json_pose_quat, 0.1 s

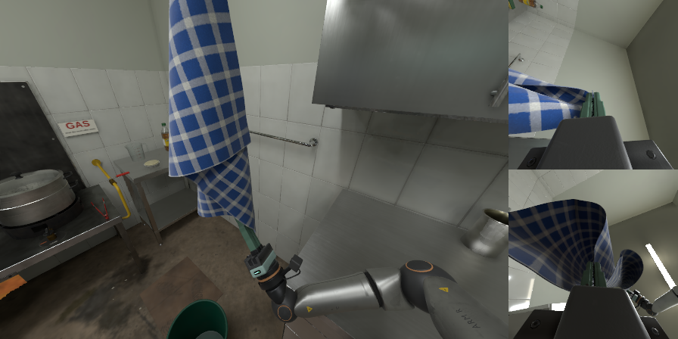R 472 2 1106, 62 44 64, -77 49 41, 2. L 495 53 1712, 98 13 17, -20 36 91, 2. Head -5 28. Camera 131 -8 1429, 88 -8 -47, -9 -100 0
{"right": {"position": [0.472, 0.002, 1.106], "rotation": [0.753, -0.012, 0.421, 0.506], "gripper": 0.002}, "left": {"position": [0.495, 0.053, 1.712], "rotation": [0.606, 0.323, 0.559, 0.465], "gripper": 0.002}, "head": [-0.086, 0.488]}

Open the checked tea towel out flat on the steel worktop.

{"right": {"position": [0.475, 0.024, 1.103], "rotation": [0.742, -0.023, 0.443, 0.504], "gripper": 0.000}, "left": {"position": [0.500, 0.046, 1.705], "rotation": [0.616, 0.333, 0.558, 0.445], "gripper": 0.000}}
